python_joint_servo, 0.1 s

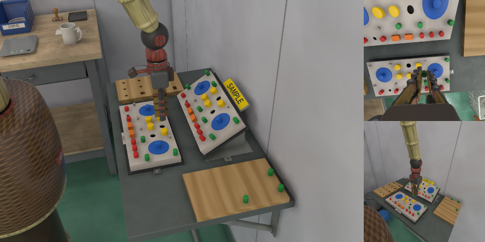R joints -21 21 43 92 -1 24 14, 506 183 136, 0 -1 -100, 13 -99 1, 13. Torso joints 430. Base. Camera 547 -825 848, 2 80 -60, 100 -6 -4
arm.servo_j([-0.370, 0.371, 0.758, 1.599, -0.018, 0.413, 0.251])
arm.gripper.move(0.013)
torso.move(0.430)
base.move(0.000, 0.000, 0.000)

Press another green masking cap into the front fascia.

arm.servo_j([-0.452, 0.350, 0.794, 1.646, 0.003, 0.353, 0.296])
arm.gripper.move(0.000)
